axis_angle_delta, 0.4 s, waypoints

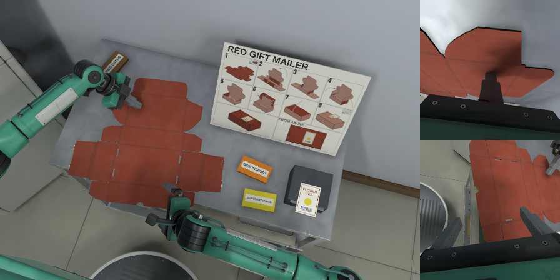R 384 -26 93, 31 56 -77, 87 16 47, 110. L 686 192 18, 8 -57 -82, 99 10 2, 0. Base. Camera 205 -214 1263, 33 10 -94, 31 -95 1

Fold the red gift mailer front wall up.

right position: -1.6 0.0 -3.0; rotation: 0.19 -0.98 0.00 17.9; gripper: 3.9
left position: 0.0 0.0 -0.4; rotation: 0.41 0.90 -0.14 0.2
base: 0.0 0.0 0.0
